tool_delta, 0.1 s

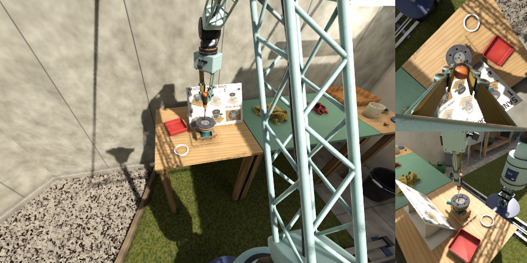R 49 460 811, -1 100 0, -78 -1 62, 32. Base. Camera 778, 0 67 74, 100 0 0

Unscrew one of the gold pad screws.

R500501500501500541491 B500500500
